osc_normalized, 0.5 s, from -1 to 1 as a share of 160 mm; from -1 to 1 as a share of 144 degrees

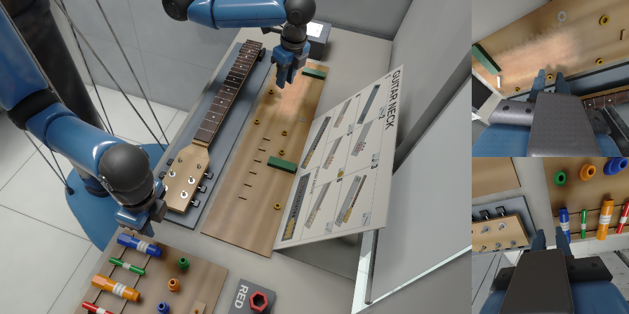R 389 -322 84, 0 1 -100, -1 -100 -1, 23. L 541 213 84, -1 1 -100, -55 -84 0, 23. Base. Camera 631 -537 742, -16 55 -82, 94 33 3

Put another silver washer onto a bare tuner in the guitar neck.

[-0.090, -0.582, 0.000, 0.000, 0.000, 0.000, 0.50, 0.475, -0.336, -0.128, -0.001, 0.000, 0.204, 0.50, 0.000, 0.000, 0.000]
